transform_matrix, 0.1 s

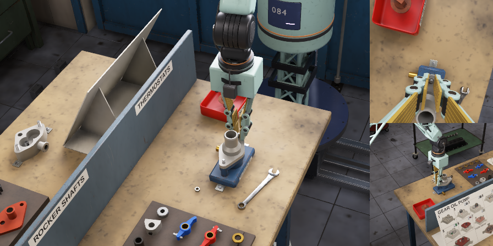R 821 112 96, 0 0 -100, -6 100 0, 12. Camera 1946 617 1296, -63 -38 -68, -44 89 -9
matrix: -0.998 -0.061 -0.004 0.821 -0.061 0.998 0.003 0.112 0.003 0.003 -1.000 0.096; gripper: 0.012

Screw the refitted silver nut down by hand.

matrix: -0.954 0.301 -0.002 0.821 0.301 0.954 0.004 0.112 0.003 0.003 -1.000 0.096; gripper: 0.007
